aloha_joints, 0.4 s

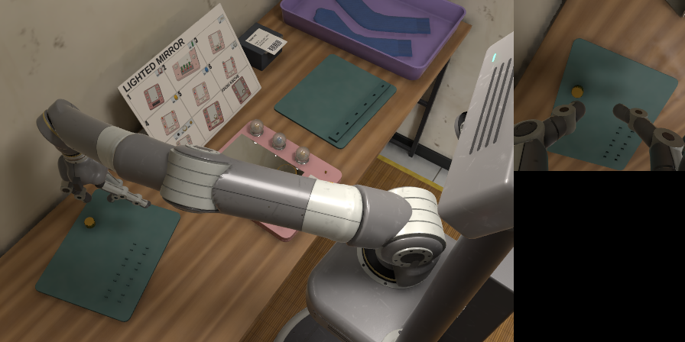R joints -41 68 -45 59 21 81 117, 730 241 127, -1 -2 -100, -77 -64 2, 38, tips 0 -32 176, 30 125 156, 0 29 178, -30 124 157. Torso joints 804. Base. Camera -56 546 1270, 38 -44 -81, -76 -65 0
[-0.712, 1.194, -0.788, 1.037, 0.369, 1.417, 2.039, 0.25, 0.000, -0.032, 0.176, 0.030, 0.125, 0.156, 0.000, 0.029, 0.178, -0.030, 0.124, 0.157, 0.804, 0.000, 0.000, 0.000]

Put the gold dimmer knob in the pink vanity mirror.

[-0.655, 1.323, -0.782, 0.778, 0.362, 1.491, 2.139, 0.25, 0.000, -0.031, 0.176, 0.030, 0.124, 0.157, 0.000, 0.029, 0.178, -0.030, 0.125, 0.158, 0.804, 0.000, 0.000, 0.000]
